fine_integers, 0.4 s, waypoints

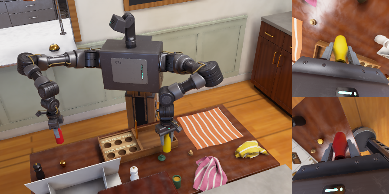R 480 -350 152, 0 0 -100, -96 -27 0, 43. L 460 263 152, 0 0 -100, 65 -76 0, 43. Base. Camera 1634 423 1272, -80 -18 -57, -19 98 -4
47986,-34958,15153,25012,-18928,26,4302,45978,26349,15232,-29462,-10855,-57,4325,0,0,0

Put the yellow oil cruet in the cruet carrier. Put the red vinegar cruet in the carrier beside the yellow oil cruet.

49940,-24529,15286,25988,-17542,27,3915,43667,10389,15183,-30150,-8663,5,3938,-2,0,-3
